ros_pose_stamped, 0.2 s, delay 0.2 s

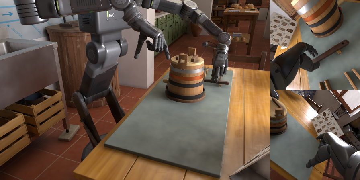R 494 -239 1092, 1 1 -100, 87 49 1, 72, tips 15 -12 123, 15 106 124, 6 44 74, -10 40 66, -21 39 60. L 524 305 848, 0 0 -100, -31 95 0, 27, tips 15 -25 124, 24 -67 126, 7 -67 126, -10 -40 66, -21 -39 60. Base. Camera 982 -869 1315, -62 67 -41, 74 67 -2
right_pose: {position: {x: 0.4943, y: -0.2392, z: 1.0919}, orientation: {x: 0.504, y: 0.864, z: 0.004, w: 0.001}}
right_gripper: {position: 0.0718}
right_thumb: {thumb_x: 0.0148, thumb_y: -0.0122, thumb_z: 0.1230}
right_index: {index_x: 0.0150, index_y: 0.1056, index_z: 0.1236}
right_middle: {middle_x: 0.0061, middle_y: 0.0437, middle_z: 0.0740}
right_ring: {ring_x: -0.0097, ring_y: 0.0398, ring_z: 0.0659}
right_little: {little_x: -0.0214, little_y: 0.0389, little_z: 0.0595}
left_pose: {position: {x: 0.5237, y: 0.3050, z: 0.8475}, orientation: {x: -0.158, y: 0.987, z: 0.002, w: 0.000}}
left_gripper: {position: 0.0266}
left_thumb: {thumb_x: 0.0150, thumb_y: -0.0253, thumb_z: 0.1244}
left_index: {index_x: 0.0237, index_y: -0.0667, index_z: 0.1259}
left_middle: {middle_x: 0.0065, middle_y: -0.0672, middle_z: 0.1256}
left_ring: {ring_x: -0.0100, ring_y: -0.0401, ring_z: 0.0659}
left_little: {little_x: -0.0213, little_y: -0.0387, little_z: 0.0595}
base: {forward: 0.0000, left: 0.0000, turn_left: 0.000}

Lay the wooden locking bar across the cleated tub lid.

right_pose: {position: {x: 0.4944, y: -0.2393, z: 1.0918}, orientation: {x: 0.504, y: 0.864, z: 0.004, w: 0.001}}
right_gripper: {position: 0.0713}
right_thumb: {thumb_x: 0.0149, thumb_y: -0.0122, thumb_z: 0.1232}
right_index: {index_x: 0.0151, index_y: 0.1052, index_z: 0.1234}
right_middle: {middle_x: 0.0061, middle_y: 0.0439, middle_z: 0.0738}
right_ring: {ring_x: -0.0098, ring_y: 0.0397, ring_z: 0.0659}
right_little: {little_x: -0.0212, little_y: 0.0388, little_z: 0.0596}
left_pose: {position: {x: 0.5238, y: 0.3046, z: 0.8340}, orientation: {x: -0.158, y: 0.988, z: -0.003, w: 0.000}}
left_gripper: {position: 0.0150}
left_thumb: {thumb_x: 0.0151, thumb_y: -0.0323, thumb_z: 0.1235}
left_index: {index_x: 0.0232, index_y: -0.0590, index_z: 0.1250}
left_middle: {middle_x: 0.0065, middle_y: -0.0600, middle_z: 0.1246}
left_ring: {ring_x: -0.0100, ring_y: -0.0403, ring_z: 0.0658}
left_little: {little_x: -0.0210, little_y: -0.0388, little_z: 0.0596}
base: {forward: 0.0000, left: 0.0002, turn_left: 0.000}
